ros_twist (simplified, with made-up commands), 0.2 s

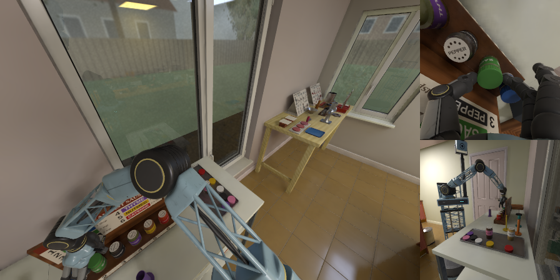R 143 776 119, -4 12 -99, -100 -7 3, 49, tips 0 -38 175, 30 97 175, 0 35 178, -30 97 176. Base. Camera 27 218 929, 81 14 -57, 17 -99 0

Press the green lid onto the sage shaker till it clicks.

twist: {linear: {x: 0.001, y: -0.004, z: -0.024}, angular: {x: 0.00, y: 0.00, z: 0.00}}
gripper: {position: 0.034}
thumb: {thumb_x: 0.000, thumb_y: 0.048, thumb_z: -0.022}
index: {index_x: 0.000, index_y: -0.010, index_z: 0.005}
middle: {middle_x: 0.000, middle_y: -0.072, middle_z: -0.037}
ring: {ring_x: 0.000, ring_y: -0.012, ring_z: 0.005}
cmd_vel: {linear: {x: 0.000, y: 0.000}, angular: {z: 0.00}}
